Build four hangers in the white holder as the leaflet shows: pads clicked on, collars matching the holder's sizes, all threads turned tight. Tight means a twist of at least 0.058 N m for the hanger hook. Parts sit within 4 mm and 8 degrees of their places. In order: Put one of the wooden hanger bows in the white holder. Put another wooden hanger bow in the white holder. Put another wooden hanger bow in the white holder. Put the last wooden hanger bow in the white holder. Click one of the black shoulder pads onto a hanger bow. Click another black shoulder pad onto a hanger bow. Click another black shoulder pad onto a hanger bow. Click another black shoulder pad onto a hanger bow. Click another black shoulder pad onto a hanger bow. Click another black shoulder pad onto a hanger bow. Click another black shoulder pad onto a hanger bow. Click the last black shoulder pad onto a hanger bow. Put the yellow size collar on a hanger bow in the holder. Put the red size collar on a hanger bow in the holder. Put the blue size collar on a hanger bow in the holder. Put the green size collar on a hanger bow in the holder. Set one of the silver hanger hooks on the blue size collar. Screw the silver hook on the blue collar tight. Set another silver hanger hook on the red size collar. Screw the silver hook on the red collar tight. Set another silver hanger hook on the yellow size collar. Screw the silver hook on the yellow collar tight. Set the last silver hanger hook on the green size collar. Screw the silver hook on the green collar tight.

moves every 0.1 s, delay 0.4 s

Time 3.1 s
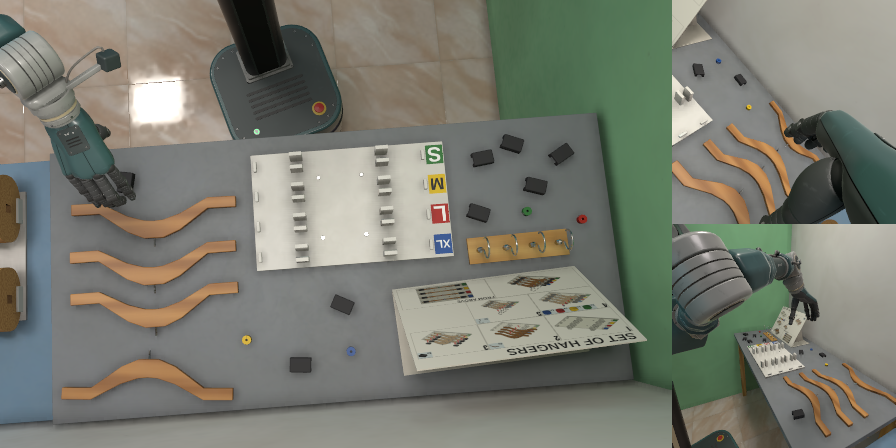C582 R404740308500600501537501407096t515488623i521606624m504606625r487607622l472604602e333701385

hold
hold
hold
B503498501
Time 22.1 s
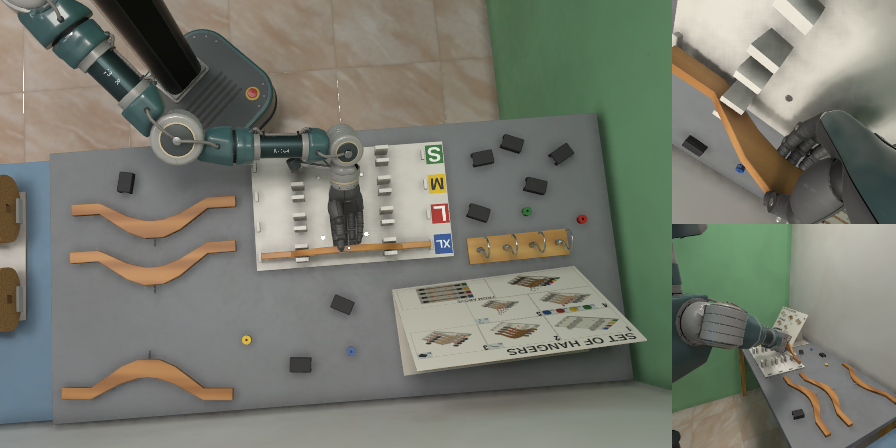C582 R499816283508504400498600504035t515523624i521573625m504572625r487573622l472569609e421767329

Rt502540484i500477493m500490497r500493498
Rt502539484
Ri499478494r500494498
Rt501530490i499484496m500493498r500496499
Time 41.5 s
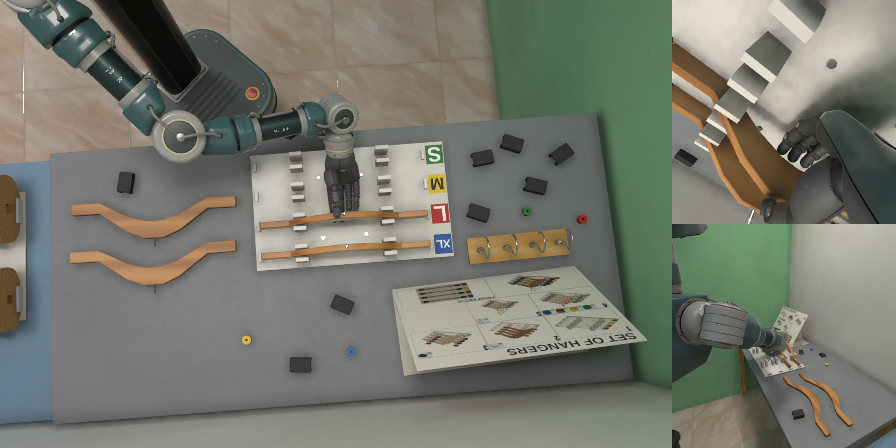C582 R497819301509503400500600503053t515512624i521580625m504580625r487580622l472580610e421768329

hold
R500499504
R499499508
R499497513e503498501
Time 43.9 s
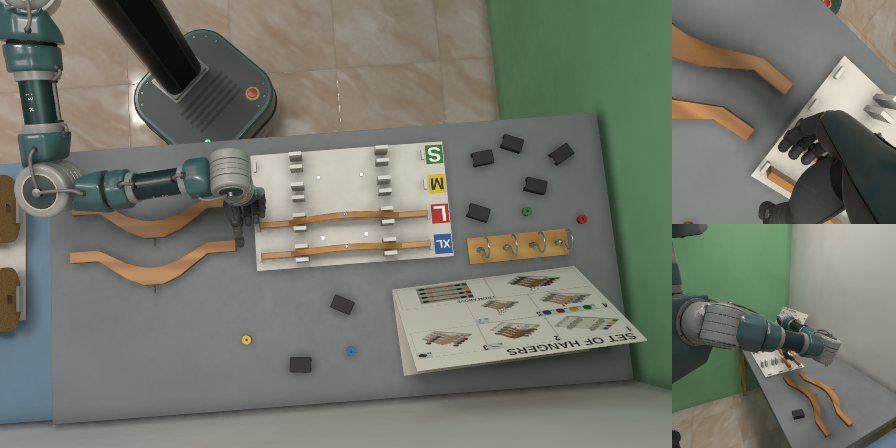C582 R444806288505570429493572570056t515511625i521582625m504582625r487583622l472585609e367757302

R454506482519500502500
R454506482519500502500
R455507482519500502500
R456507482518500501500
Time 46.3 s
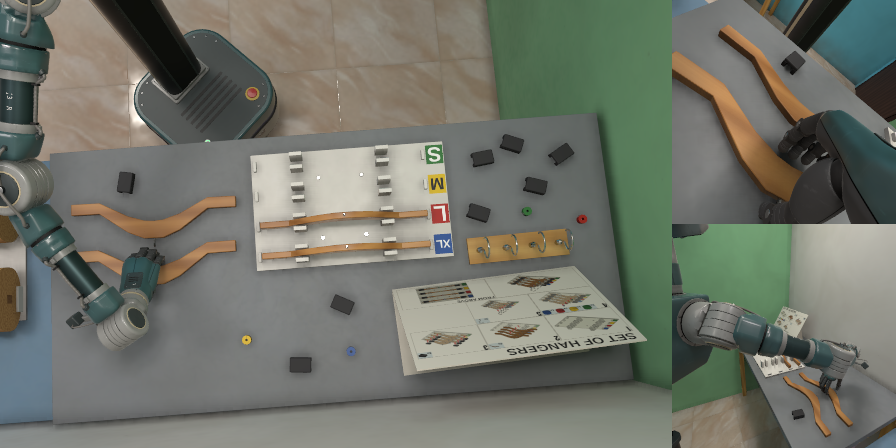C582 R388833265496600500492500600056t515511625i521582625m504582625r487583622l472585609e352759304

hold
Rt500502500i500497500m500498500r500497500l500498500
Rt500508500i500492500m500492500r500492500l500492500
Rt500511500i500488500m500488500r500488500l500489500
Rt500511500i500488500m500488500r500488500l500489500
Rt500500499i499500500m500501500r501495500l500496500
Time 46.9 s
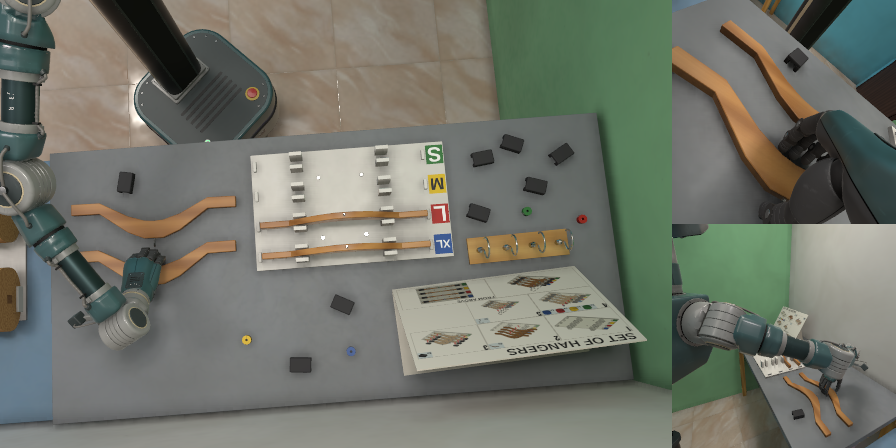C582 R388834265496600500492500600056t515511625i521582625m504582625r487583622l472585609e353760304

Rt501516496i499495498m500500499r501498499l500499500
Rt503534489i499487496m500496498r501498499
Rt505543483i500478494m500490497r500493498
Rt504540484i500477493m500490497
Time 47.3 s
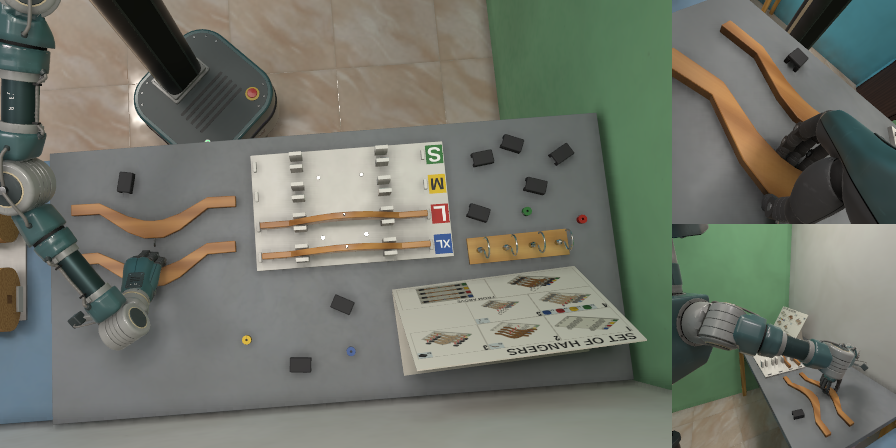C582 R388834265496600500492500600038t515518625i521572626m504571625r487571622l472573609e353760304

Rt504541483i500473492m500486496l500496500
Rt503541483
hold
Rt503542482m500488496
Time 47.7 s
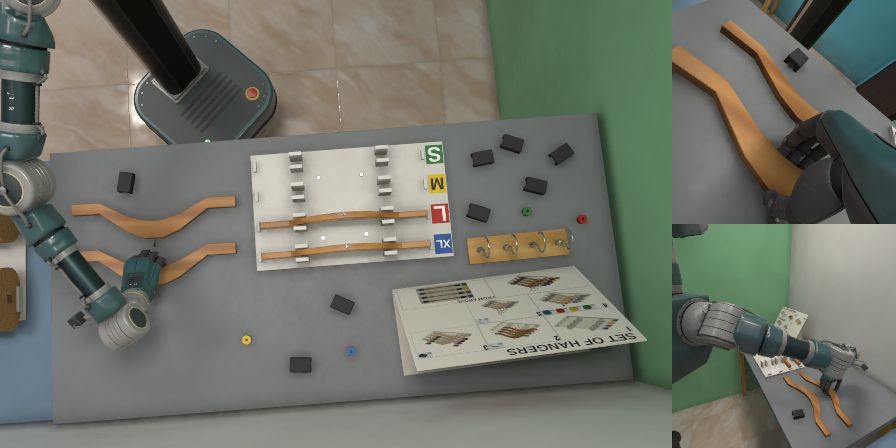C582 R388834265496600500492500600035t516523624i521574625m504573625r487573622l472573609e353760304

hold
R500495502
R500489503
R503481507
R508476514e488488498
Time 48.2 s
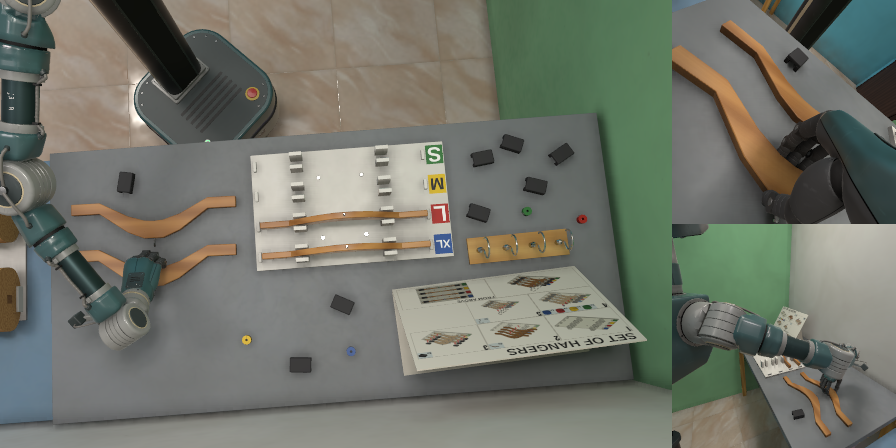C582 R388834265496600500492500600035t517522624i521572625m504571625r487572622l472569609e353760304

R513475522
R516477527t502542482
R514483525
R510489518
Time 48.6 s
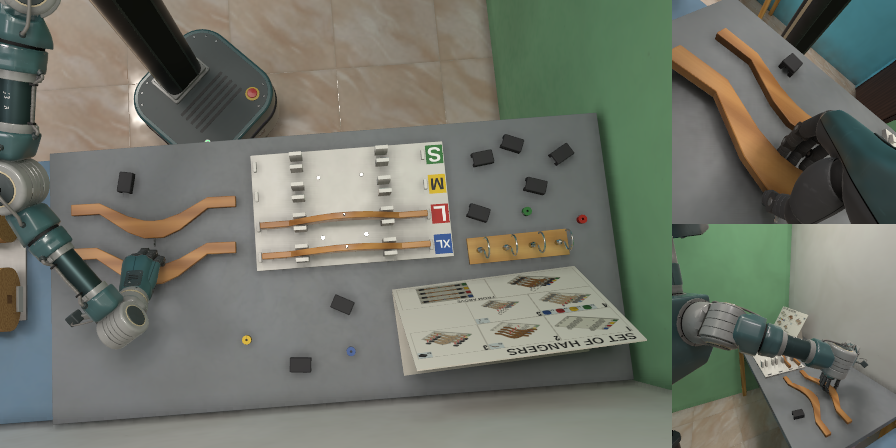C582 R389829267496600500492500600035t517522624i521573625m504571625r487572622l472569609e351758304

R505495509
hold
hold
hold
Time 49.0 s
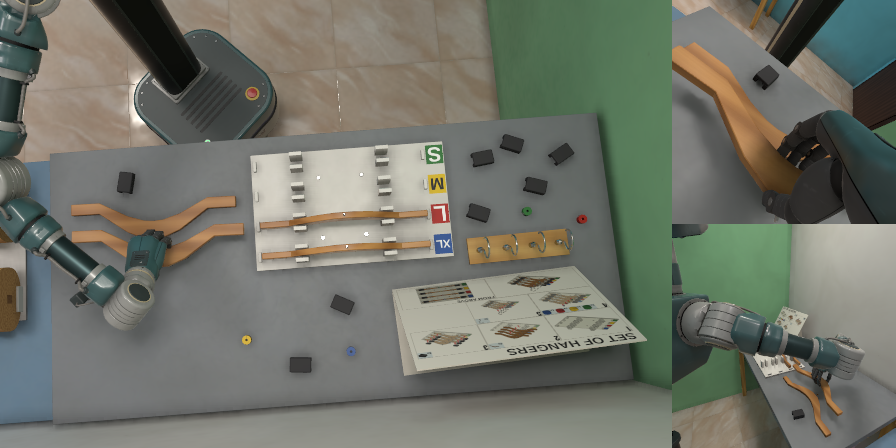C582 R395821276496600499492500600035t516522624i521572625m504571625r487572622l472569609e344754304

R500499502 B491501499
Rt501542482 B476502498
B461503496
B455503496
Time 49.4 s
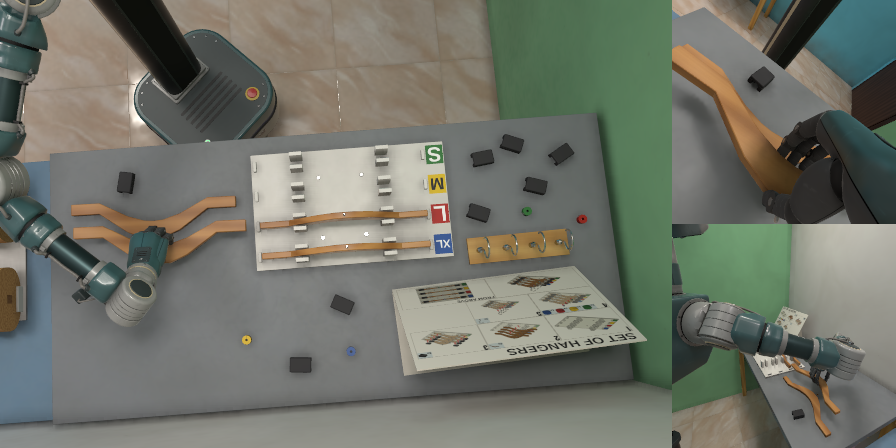C582 R396820277496600500492500600035t516522624i521572625m504571625r487572622l472569609e344754304

B460503496
B474502498
hold
hold
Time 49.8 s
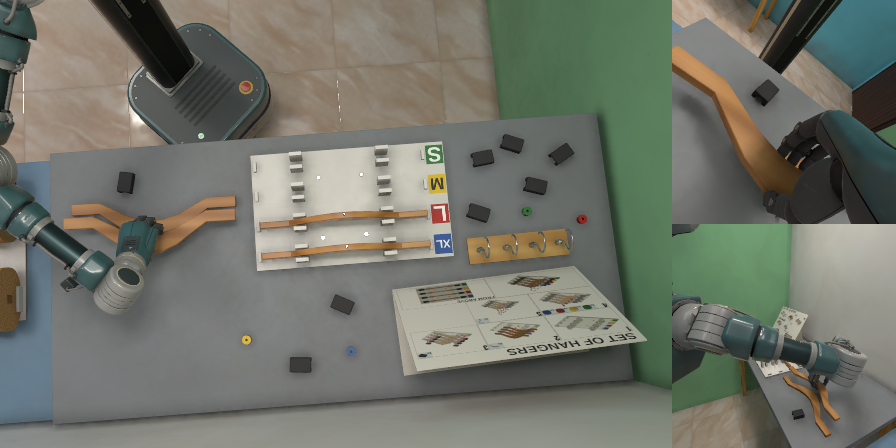C582 R387820285496600500493500600035t515522624i521572625m504571625r487572622l472569609e337753310

hold
hold
hold
hold
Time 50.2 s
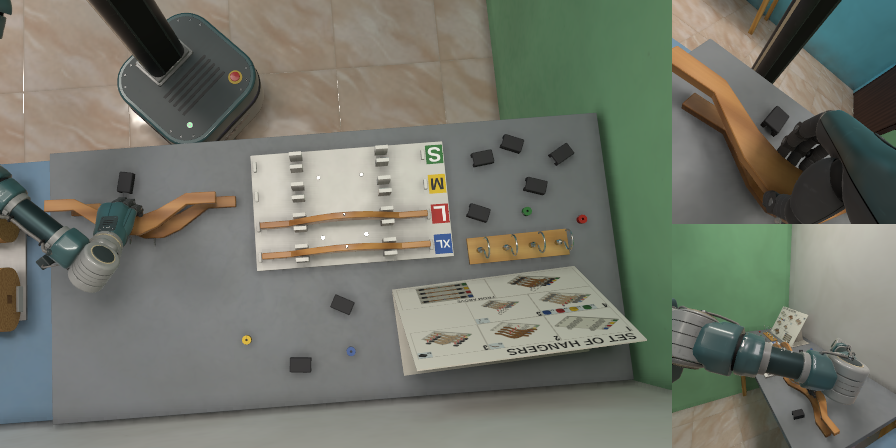C582 R379820292496600499493500600035t515522624i521572625m504571625r487572622l472569609e328754319

hold
hold
hold
hold
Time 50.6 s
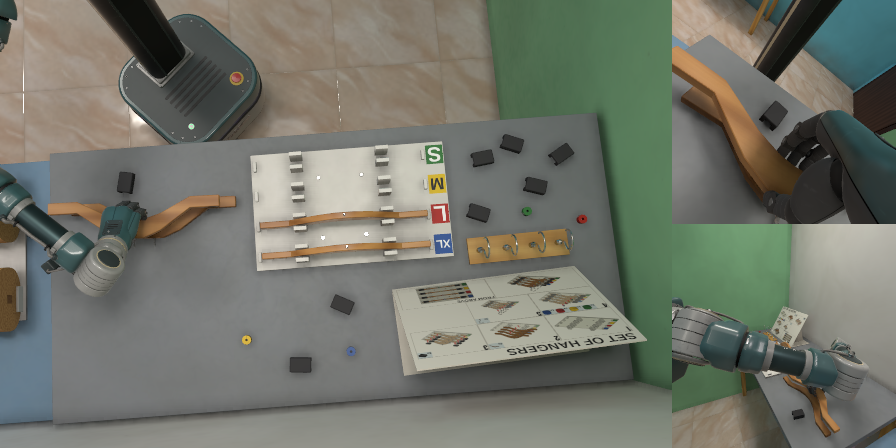C582 R380820291496600500493500600035t515522624i521572625m504571625r487572622l472569609e329754318

R506497504497500500500
R515494506494500500500
R528490509489500499500t501542482i499475492m501488496r501493498
R539487512485500499500
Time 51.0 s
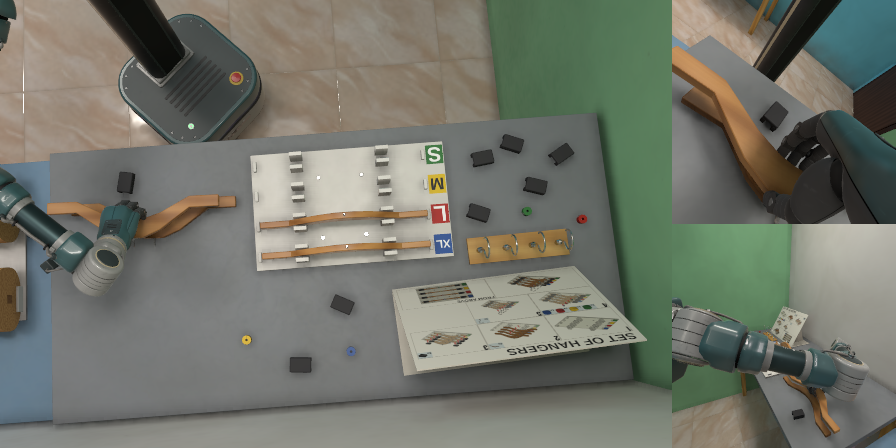C582 R380820291496600500493500600035t515522624i521572625m504571625r487572622l472569609e328754318

R546485515482500499500
R548484515481500499500
R549485515481499498500
R549485515481499498500
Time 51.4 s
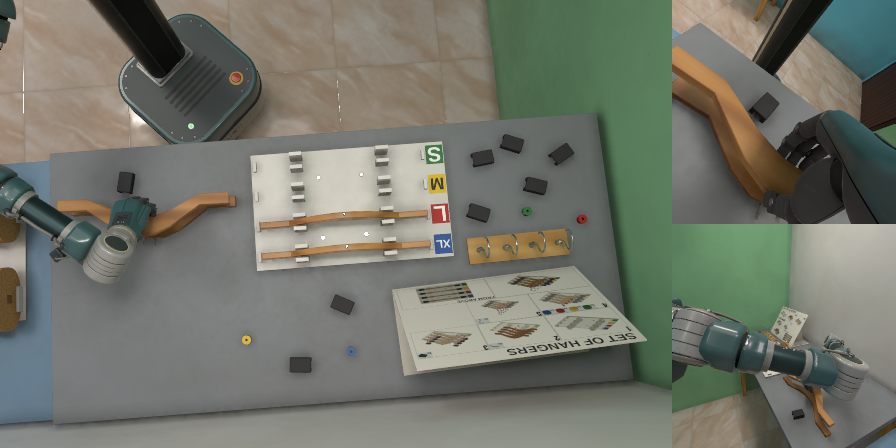C582 R388818293497599488493511599035t515522624i520572625m504571625r488572621l472569609e329753318

R549486515480500499500
R549487515480500499500
R549489515481500498500
R549492515481500498500
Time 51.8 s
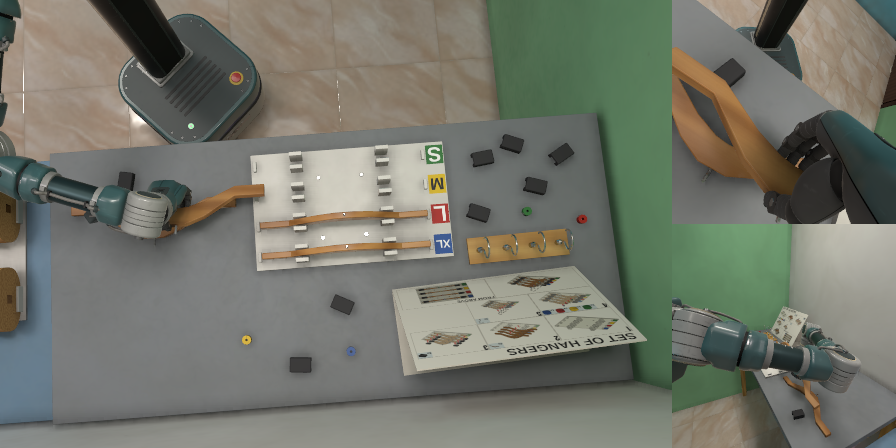C582 R408812298499593462493538592035t514522624i520572625m505572625r488572621l472569609e336754317

R549495515480500499500e546503503
R549496514480500499500e548500505
R549496514480499499500e549501509
R549497514481499499500
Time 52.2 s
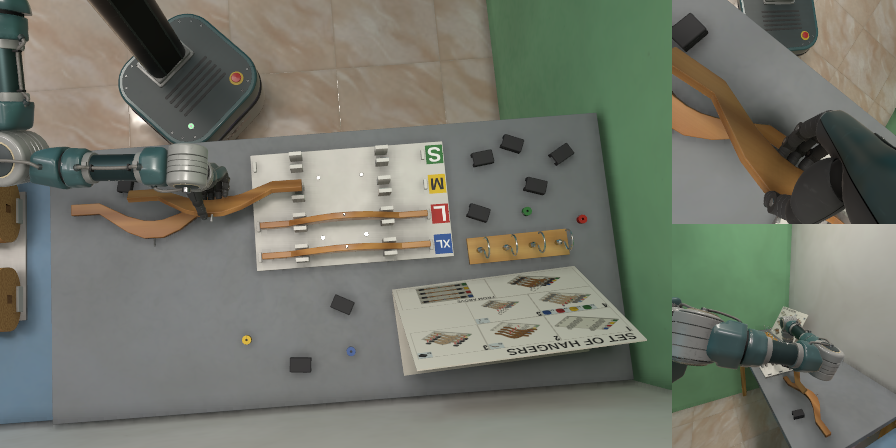C582 R429807303502578438495562578035t514522624i520572625m505572625r488572621l472569609e351757316

R549498514481499499500
R549498514480500498500
R549499514480500498500
R549499513481499499500
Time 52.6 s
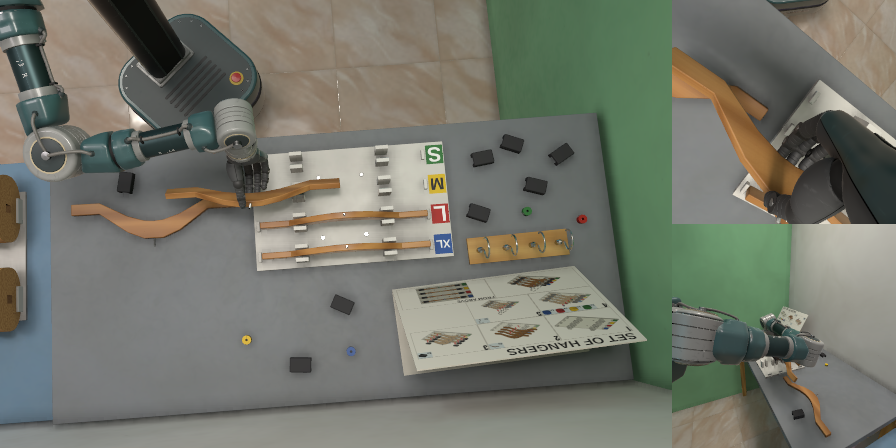C582 R450804308503557418496582557035t514522624i520572625m505572625r488573621l472569609e371757318

R548499513481499499500
R547500512481499499500
R543503511483500499500
R536505509486500499500
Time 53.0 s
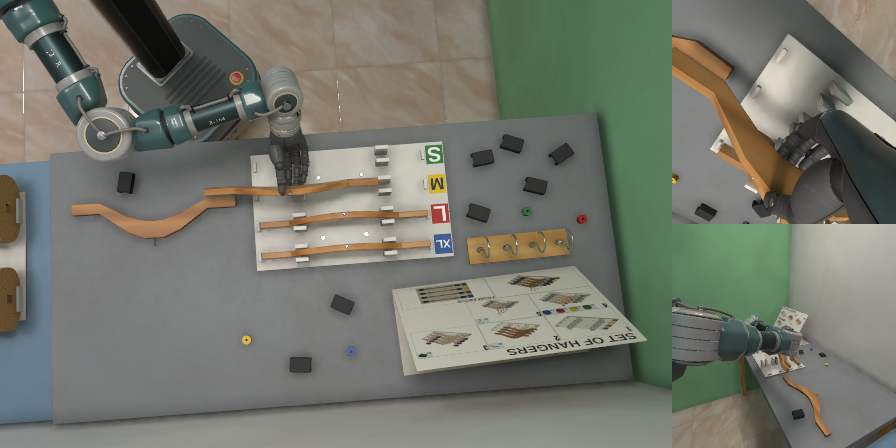C582 R471803313504532405498595532035t514522624i520572625m505572625r488573621l472569609e393758327

R522506506491499500500
R510506503495499500500
R502505501
hold
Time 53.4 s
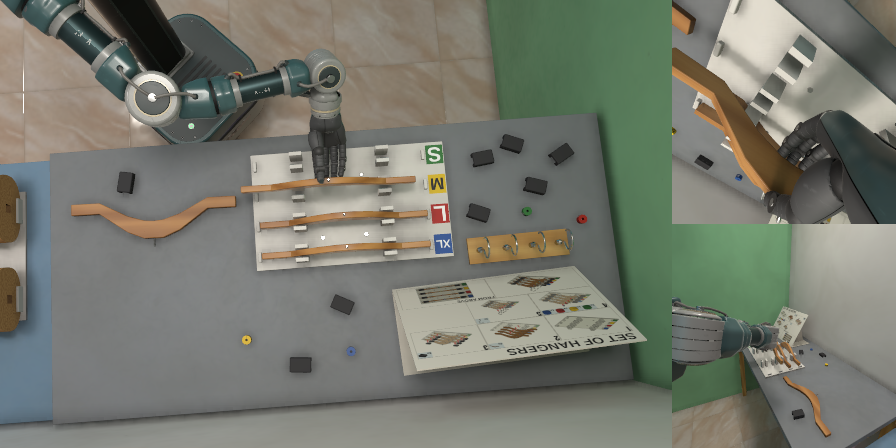C582 R490802318505507400500600507035t514522624i520572625m505572625r488573621l472569609e412757343

hold
Rt503542482
hold
hold
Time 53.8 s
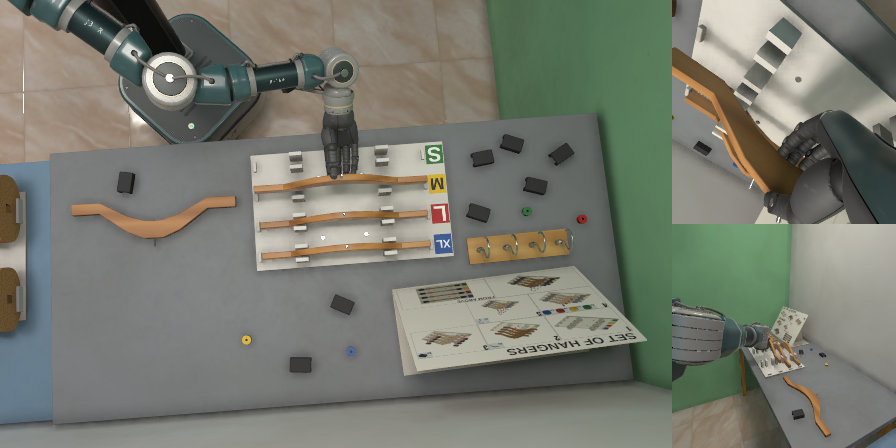C582 R494804319505500400500600500035t514522624i520572625m505572625r488573621l472569609e419758352

hold
R499499500
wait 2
R499499501
hold
R499501501
R499502501
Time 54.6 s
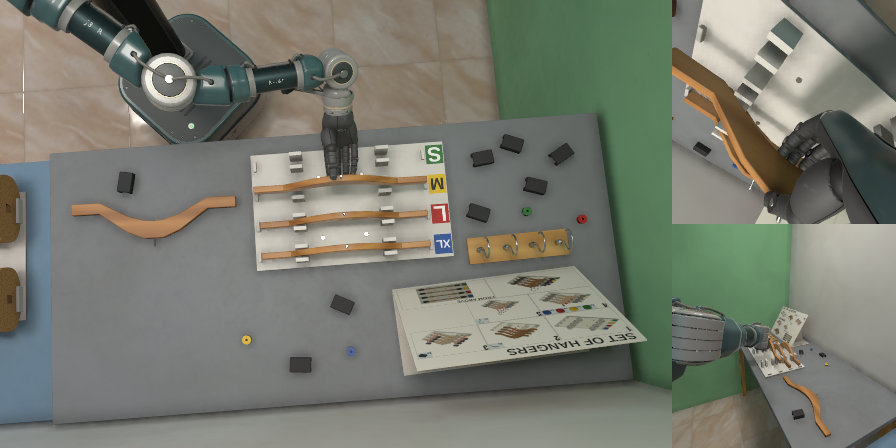C582 R494804318506500400500600500035t514522624i520572625m505572625r488573621l472569609e418758351

R499505501501499501500
R500507500503499501500
R500512500
R500516500501500501500
R500519501500499502500
R501517502t504542482m500487495r500493499
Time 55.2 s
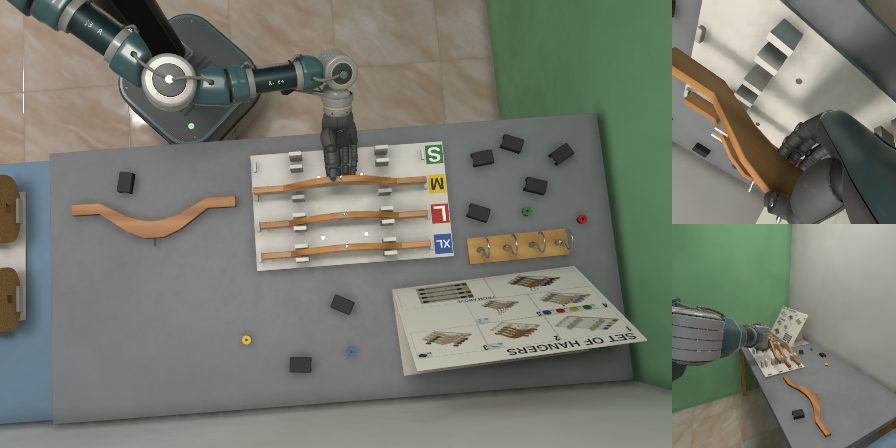C582 R494805318506501400500600501035t514522624i520572625m505572625r488573621l472569609e418759351

R501512501500500501500
R502507501
R501506501501500499500
R499506501500500497500
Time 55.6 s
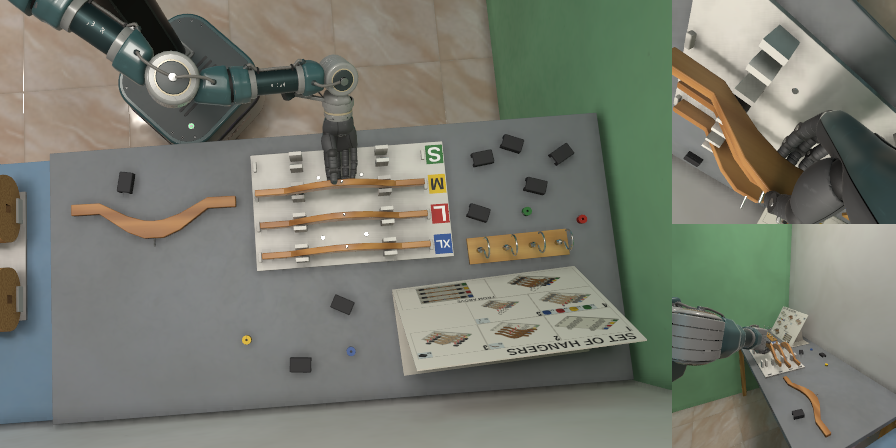C582 R495812318507503400498600503035t514522624i520572625m505572625r488573621l472569609e419762354

R498506501500500497500
R498505501500500498500
R498503501500500498500
hold
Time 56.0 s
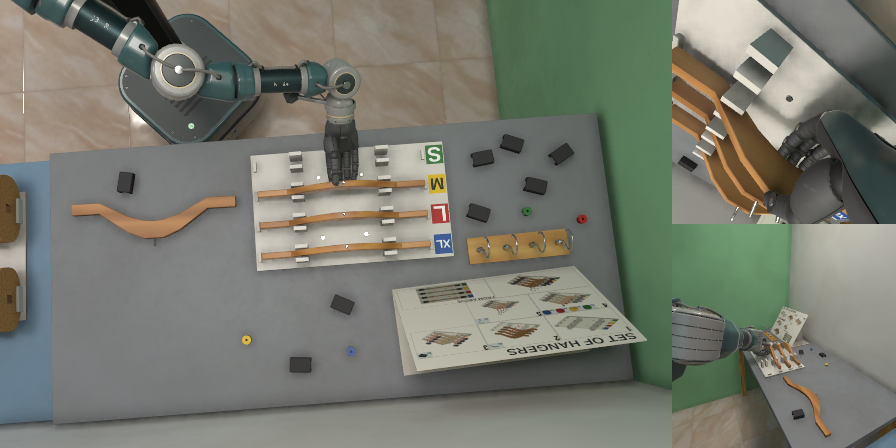C582 R495816318507504400497600504035t515522624i520572625m504571625r487572622l472569609e420763358

hold
R499502500t502533489i501482495m500491497r500495499
R499502501t500512498i500494499m500497499r500498500
Rt500499500i500501500m500501500r500501500l500501500
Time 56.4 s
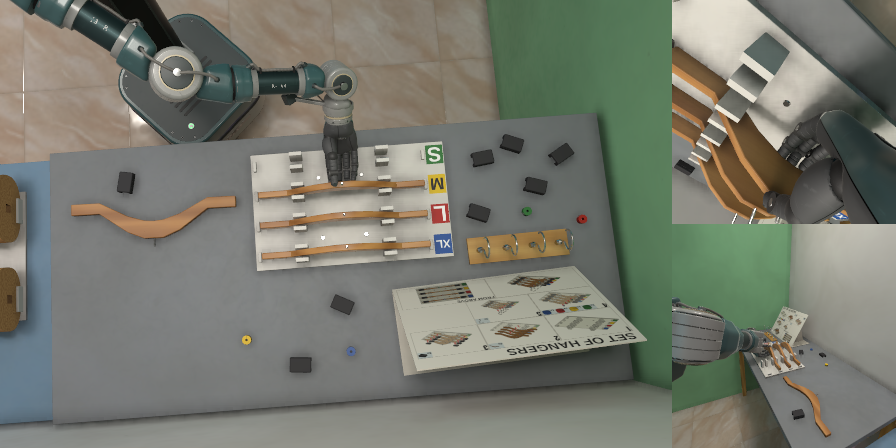C582 R495818318507504400501600504035t515522624i520572625m504571624r487572622l472569609e419764357

Ri499502500m500502500r500502500l500502500
Rt500500499i500503500m500503500r500503500l500503500
Rt500500499i500503500m500503500r500503500l500503500
Rt500496499i500506500m500506500r500506500l500507500
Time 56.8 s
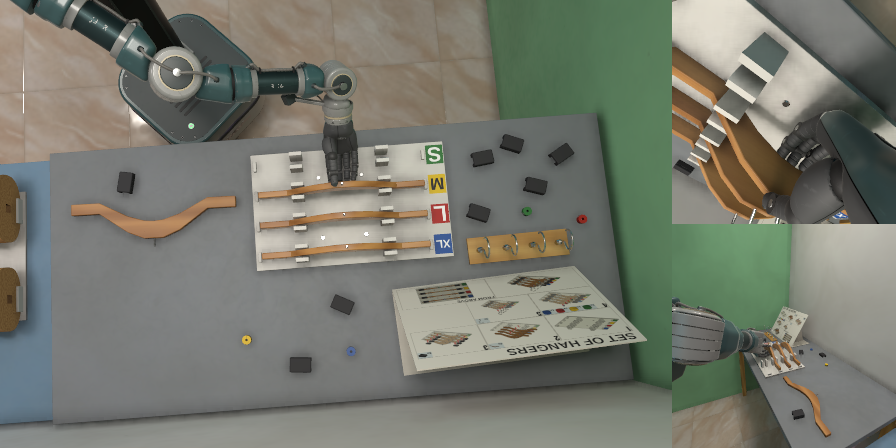C582 R495818318507503400501600504037t515520624i520572625m504571624r487572622l472569609e419764357

Rt500491500i500510500m500510501r500509500l500514500
Ri501507500m500508500r500507500l500512500
Rt500496500i501503500m500504500
Rt500501500
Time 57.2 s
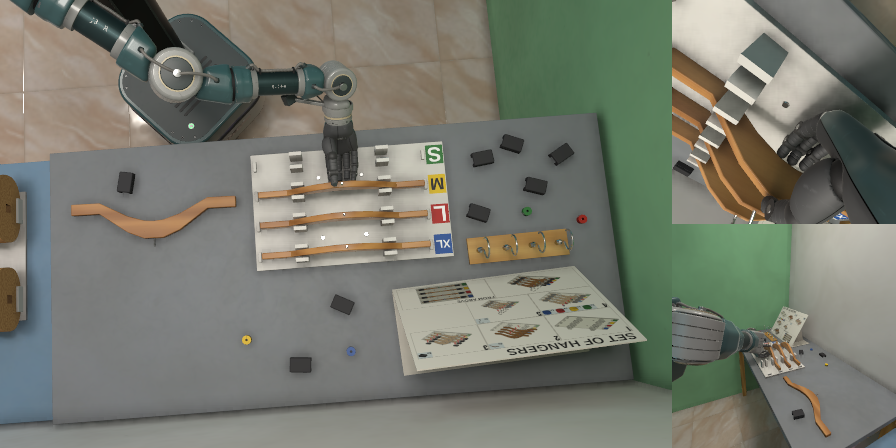C582 R495819318507504400501600504043t515516624i520575625m504574624r487575622l472572609e419765357

hold
Rm500500501
hold
R499499502
R499499506
R499498511
R499494516
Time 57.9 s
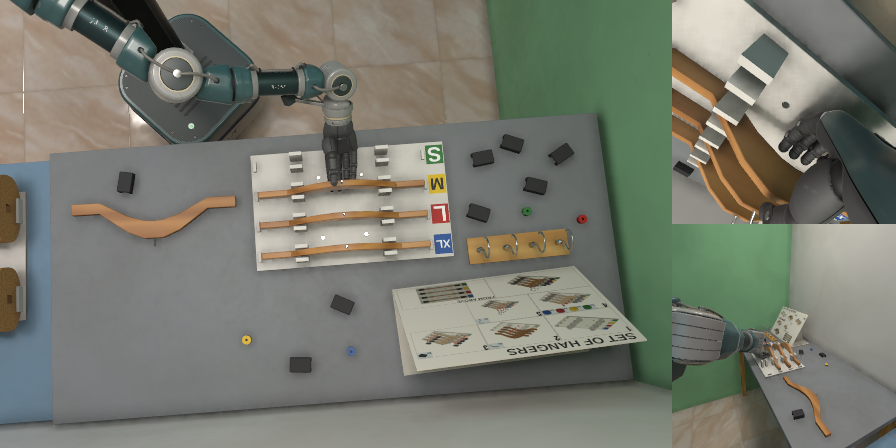C582 R495819318507504400501600504057t515511624i521582625m504583625r487583622l472585610e419765357

R497488518
R492478512503500501500
R484469504506500501500e487485470
R473466495511500501500
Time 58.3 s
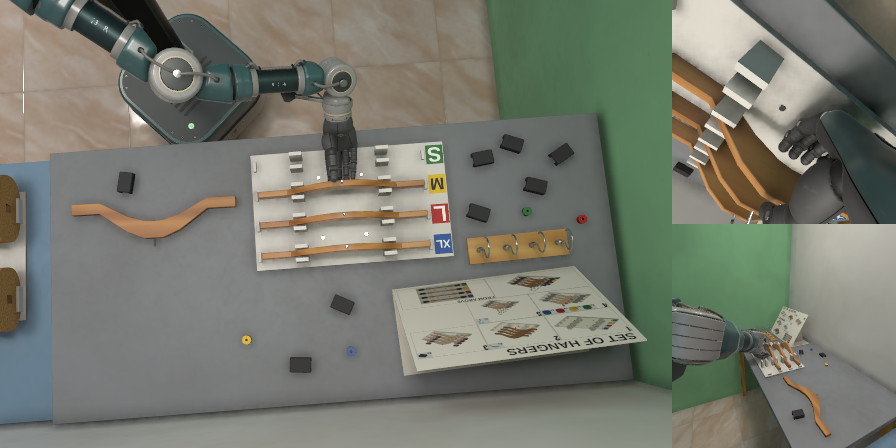C582 R495818321507504400501600504057t515511624i521582625m504583626r487583622l472585610e419765357

R462470490515500501500
R455479487518501501500
R452489486519501501500
R451498486520501502500
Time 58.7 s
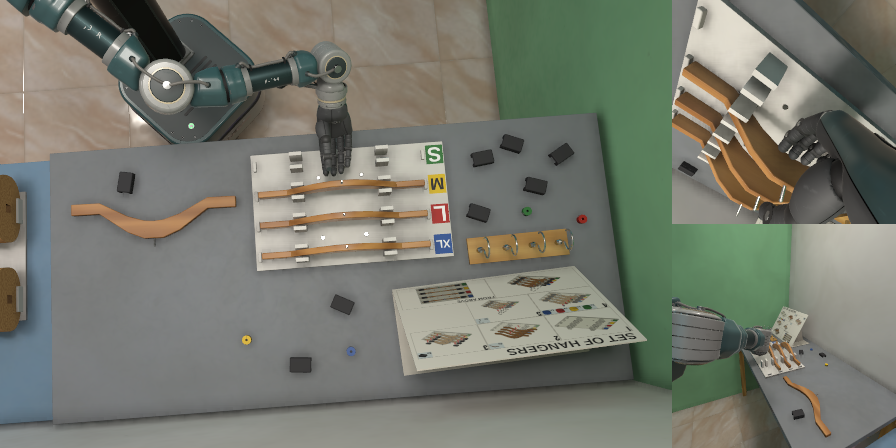C582 R490809325507510401500600510057t515511624i521582625m504583626r487583622l472585610e416762350

R451502486520501502500
R451504486520501502500
R451505486520500501500
R451505485520500501500
